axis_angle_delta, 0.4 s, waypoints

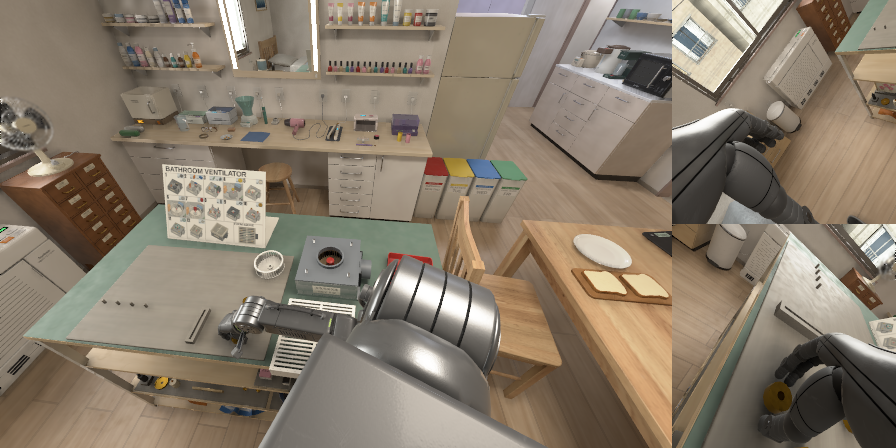R 495 -228 22, 0 0 -100, 99 13 0, 38, tips 12 14 105, 20 64 105, 5 65 105, -8 34 55, -18 32 50. L 384 416 420, 0 0 -100, -100 0 0, 81, tips 13 10 103, 18 -89 104, 3 -90 105, -11 -90 102, -24 -88 86. Base. Head -62 42. Camera 91 -73 758, 34 -66 -67, -89 -46 0

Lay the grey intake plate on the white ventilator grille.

right position: 0.0 -0.1 1.1; gripper: 3.8; thumb: 0.0 -0.1 0.0; index: 0.0 0.0 0.0; middle: 0.0 0.1 0.0; ring: 0.0 0.0 0.0; little: 0.0 0.0 -0.1
left position: 0.0 0.0 0.0; rotation: 0.87 -0.50 0.01 0.1
base: 0.0 0.0 0.0
head: 0.1 0.0
